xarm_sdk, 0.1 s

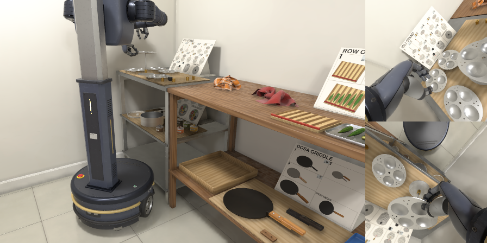R 441 12 1023, 67 -61 -41, -31 27 -91, 0, tips 15 41 124, 22 54 124, 6 54 124, -10 43 56, -22 42 51. L 658 63 1120, 0 0 -100, -45 89 0, 21, tips 15 -29 124, 23 -65 126, 6 -65 125, -10 -40 66, -21 -40 60. Base. Camera -1332 -841 1168, 91 26 -33, 28 -96 2
right.set_servo_cartesian([440.9, 12.2, 1022.8, -114.5, -0.4, -132.0])
right.set_gripper_position(0)
right.move_thumb(14.7, 41.5, 123.7)
right.move_index(21.8, 54.2, 123.9)
right.move_middle(6.4, 53.5, 124.1)
right.move_ring(-10.2, 42.7, 55.7)
right.move_little(-21.9, 41.7, 50.8)
left.set_servo_cartesian([657.9, 62.5, 1120.2, -179.9, -0.1, -153.1])
left.set_gripper_position(184)
left.move_thumb(14.7, -28.9, 124.3)
left.move_index(23.5, -64.6, 125.5)
left.move_middle(6.5, -64.7, 125.2)
left.move_ring(-9.9, -40.0, 65.7)
left.move_little(-21.2, -39.5, 60.1)
base.move(0.0, 0.0, 0.0)

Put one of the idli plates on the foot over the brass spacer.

right.set_servo_cartesian([440.1, 11.7, 1013.9, -114.6, -0.5, -132.1])
right.move_thumb(17.7, 74.4, 105.7)
right.move_index(20.1, 40.5, 117.7)
right.move_middle(4.3, 34.4, 111.9)
right.move_ring(-10.7, 42.3, 55.9)
right.move_little(-21.4, 41.3, 51.1)
left.set_servo_cartesian([657.9, 62.4, 1120.2, -179.9, -0.2, -153.1])
left.move_thumb(14.7, -29.0, 124.3)
left.move_middle(6.5, -64.4, 125.4)
left.move_ring(-9.9, -39.6, 65.4)
left.move_little(-20.9, -39.4, 59.4)
